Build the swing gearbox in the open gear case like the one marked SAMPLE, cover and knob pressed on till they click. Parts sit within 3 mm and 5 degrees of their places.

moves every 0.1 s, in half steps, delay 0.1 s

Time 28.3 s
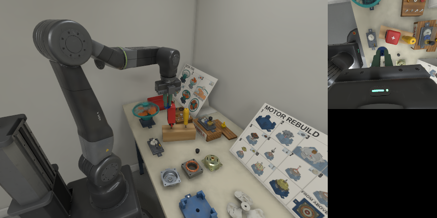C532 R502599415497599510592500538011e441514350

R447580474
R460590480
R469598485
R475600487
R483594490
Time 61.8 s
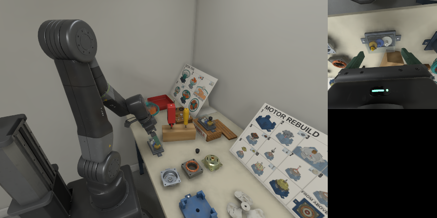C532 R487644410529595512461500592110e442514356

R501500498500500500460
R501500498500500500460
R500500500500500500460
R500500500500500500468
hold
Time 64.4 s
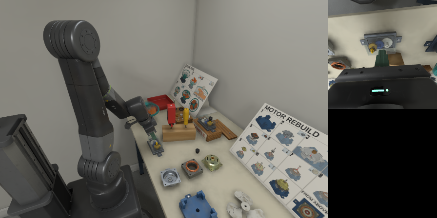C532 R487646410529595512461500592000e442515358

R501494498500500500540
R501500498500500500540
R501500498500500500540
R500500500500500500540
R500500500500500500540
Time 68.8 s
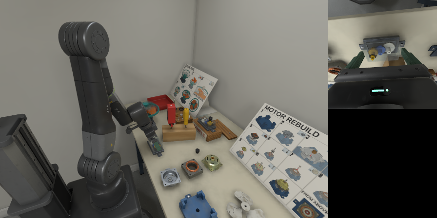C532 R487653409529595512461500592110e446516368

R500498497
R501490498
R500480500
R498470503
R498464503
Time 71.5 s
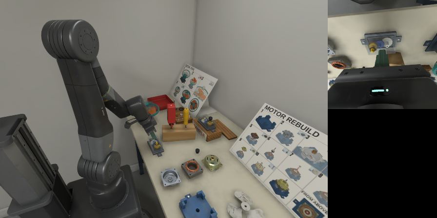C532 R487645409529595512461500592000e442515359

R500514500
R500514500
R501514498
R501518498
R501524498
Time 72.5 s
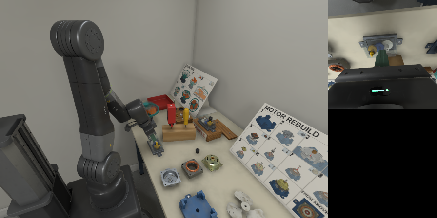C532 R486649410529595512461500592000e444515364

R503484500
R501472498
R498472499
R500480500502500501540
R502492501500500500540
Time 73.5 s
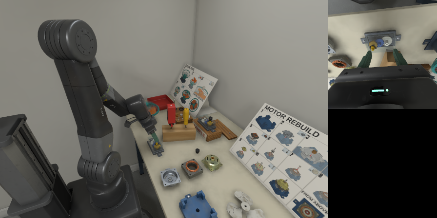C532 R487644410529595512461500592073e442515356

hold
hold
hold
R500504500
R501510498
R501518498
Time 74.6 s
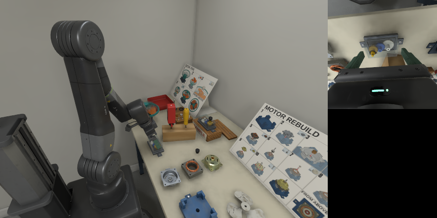C532 R487650409529595512461500592110e444516365

R500512497
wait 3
R500500500500500500460
R500500500500500500460
R500500500500500500460
hold
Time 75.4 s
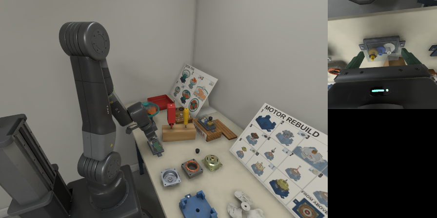C532 R487653409529595512461500592110e446516369

hold
R500500500500500500460
R500500500500500500490
R500500500500500500490
R500500500500500500490
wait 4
R500496500
R500494500
hold
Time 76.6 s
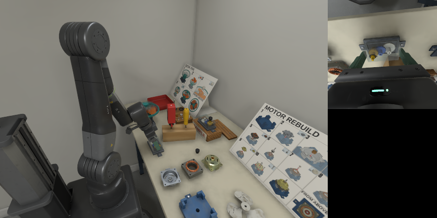C532 R487653409529595512461500592096e446516368

hold
R500496500
R500498500500500500514
R500500500
hold
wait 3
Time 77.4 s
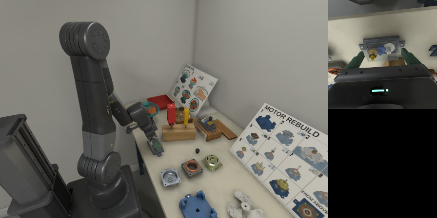C532 R487653409529595512461500592110e446516369

R500498497
R500494497
R501488498
R502476501
R501462498
R505454494500502500500
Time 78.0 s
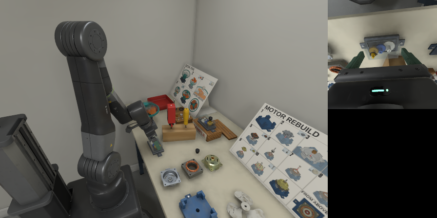C532 R487651409529595512461500592110e445516365

R513452485500506503500
R529458471498514509500
R544466460496522512460
R559476457496528512460
R569486457496534512460
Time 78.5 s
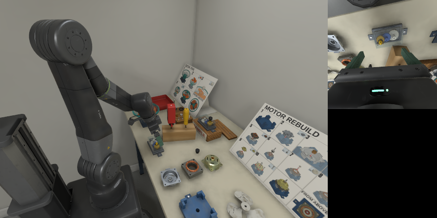C532 R493639403524597508471499596110e440514350

R575494466498540513500
R581498478499546514460
R587502487499552514460
R592506493501554513474
R591510498502554514500
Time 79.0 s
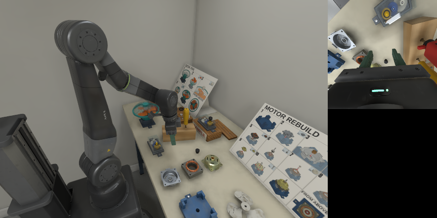C532 R514637395512599501511498599046e450515359

R586512498502552514500
R576520501500542510500
R565530506501530506500
R552540506500516503500
R540546507
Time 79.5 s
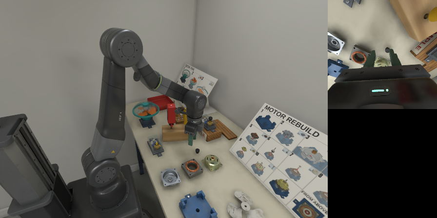C532 R537642396500600500551500586040e472522371

R524544505
R510536503501500498500
R503524500
R498514499
R498506499
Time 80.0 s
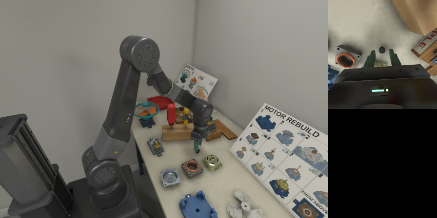C532 R543653397500600500553500585040e482527377

hold
hold
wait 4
R496498499
hold
hold
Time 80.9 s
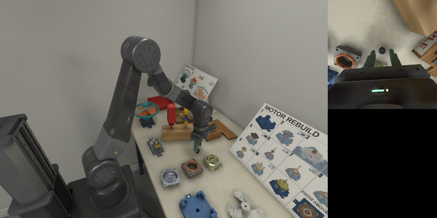C532 R543653398500600500553500585040e483528377

hold
R500504497
R500510497
R500518497
R498520496
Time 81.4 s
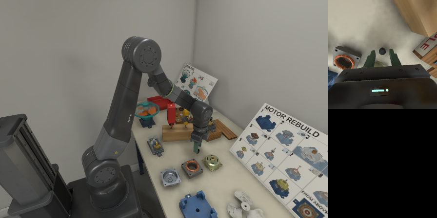C532 R543655397500600500553500585040e483528377

R500518497
R500512497
hold
R498500499
R498498499500500500460
hold
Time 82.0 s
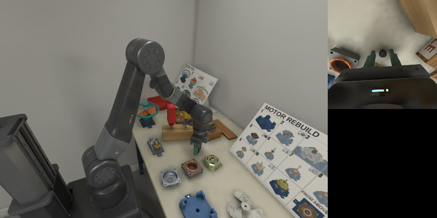C532 R543659397500600500553500585040e486530379

R498500499
hold
hold
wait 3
R498492499
R498484499
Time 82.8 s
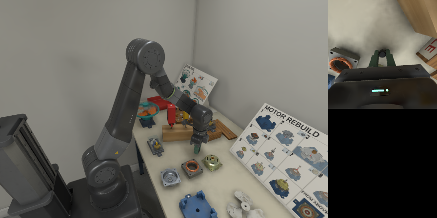C532 R543659397500600500553500585020e486530379

R496472499
R492462497
R485448494
R473436493
R456434490
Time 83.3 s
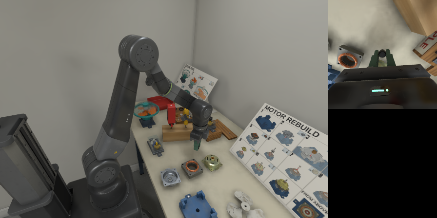C532 R541650396500600500553500585020e480526375

R436440485
R417458481500500500500
R404476479
R398488480
R395496485
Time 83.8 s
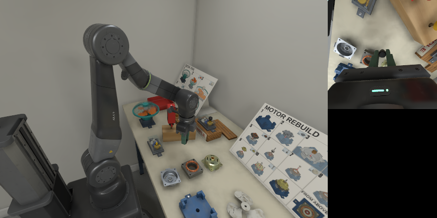C532 R523637392501600500553500585020e459517363

R399502503
R405504522
R419508540
R437512548
R458516546
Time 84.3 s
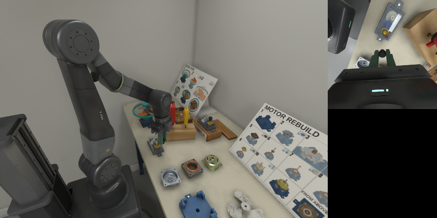C532 R496637395501600500553500585020e444514354

R475518534
R489518519
R497514508
R499506502
hold
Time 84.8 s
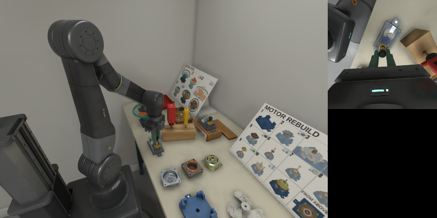C532 R489642402500600500553500585020e445515358

hold
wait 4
R503500500
hold
hold
hold
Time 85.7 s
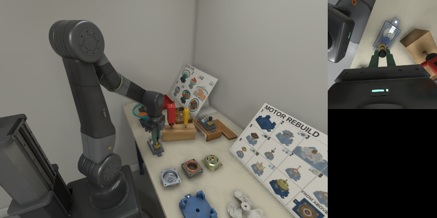C532 R490642402500600500553500585020e445515359

R498506499
R498510499
R498512499
R500512500
R500510500
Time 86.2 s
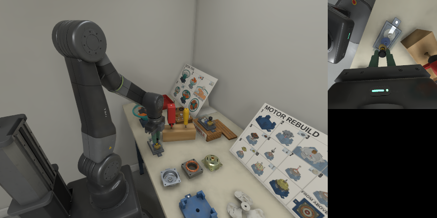C532 R489644402500600500553500585020e446515360

R501508498
hold
R498502499
hold
hold
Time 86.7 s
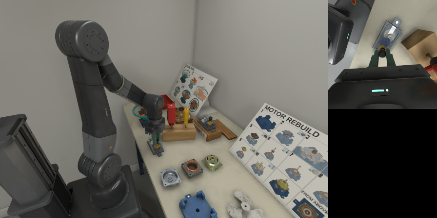C532 R489646402500600500553500585020e447515362

R501504498
R501510498
R500514500
R498518499
R500522497
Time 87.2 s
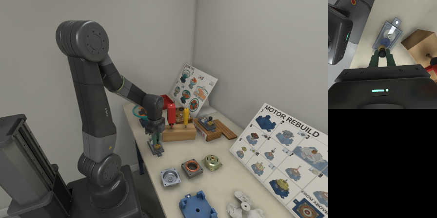C532 R489646403500600500553500585020e448515363

R500524497
R500522497
hold
R500510497
R500504497
R498498499
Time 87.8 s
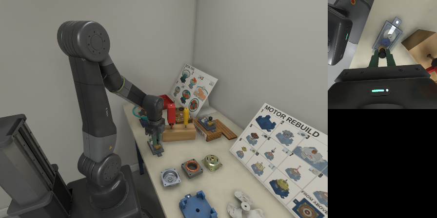C532 R489647402500600500553499585020e448516363

R498492499
R501488498
R501490498
hold
hold
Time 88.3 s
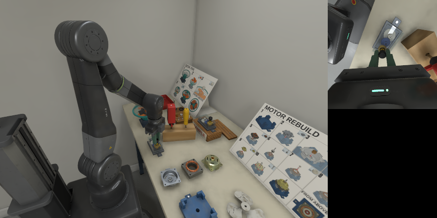C532 R489645402500600500553500585020e447515362

hold
R500504500
R500508500
R500510500
R500510500500500500530
hold
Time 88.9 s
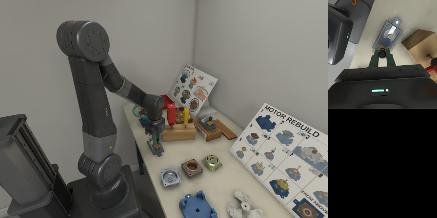C532 R489647402500600500553500585020e448516363

R500502497
hold
hold
hold
hold
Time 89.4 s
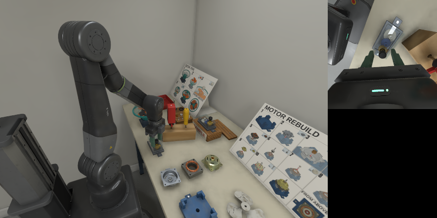C532 R489648402500600500553500585050e448516364

R500494500
R500486500
R500472497
R496456495
R489436487
R481424481
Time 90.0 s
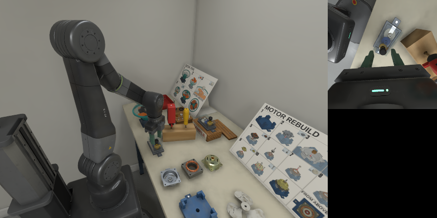C532 R489641402500600500553500585050e445515358

R476422472
R473426470
R476440472
R481456479
R488472486
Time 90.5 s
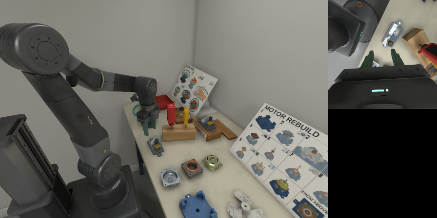C532 R483621395500600500553500585050e432515334

R493486492
R498494499
hold
hold
hold
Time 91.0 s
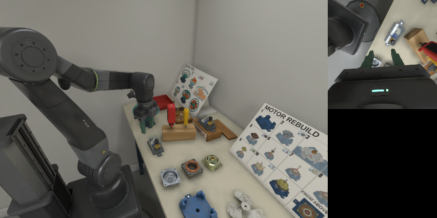C532 R481617393500600500553500585050e429516329

hold
hold
hold
hold
hold
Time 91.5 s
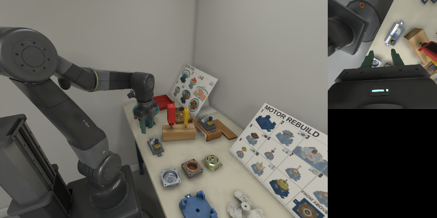C532 R481617393500600500553500585050e429516329

hold
hold
hold
hold
hold
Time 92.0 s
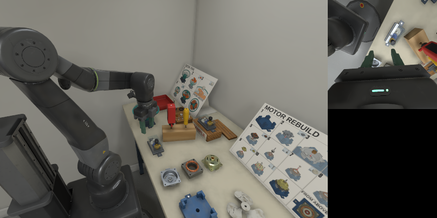C532 R481617393500600500553500585050e429516329

done
